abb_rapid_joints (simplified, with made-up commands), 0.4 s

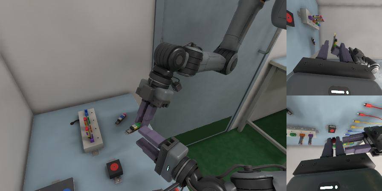R joints 19 -8 -14 93 10 -84 -13, 609 -79 177, 46 16 -87, -32 95 0, 13. L joints 47 20 -72 55 -7 42 -54, 631 -29 173, 32 -95 0, -16 -5 99, 36. Torso joints 528. Base. Camera 767 232 547, -36 -71 -61, -90 44 2
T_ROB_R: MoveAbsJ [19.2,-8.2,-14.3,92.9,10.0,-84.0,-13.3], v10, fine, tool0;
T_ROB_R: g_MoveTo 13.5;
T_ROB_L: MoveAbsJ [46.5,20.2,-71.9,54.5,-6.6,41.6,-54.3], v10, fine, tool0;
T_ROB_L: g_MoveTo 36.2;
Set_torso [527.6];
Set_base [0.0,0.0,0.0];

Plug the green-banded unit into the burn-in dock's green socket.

T_ROB_R: MoveAbsJ [19.2,-8.2,-14.3,92.9,10.0,-84.0,-13.4], v10, fine, tool0;
T_ROB_R: g_MoveTo 8.6;
T_ROB_L: MoveAbsJ [48.7,13.5,-72.6,47.3,-6.8,41.6,-54.1], v150, fine, tool0;
Set_base [0.0,-0.2,0.0];
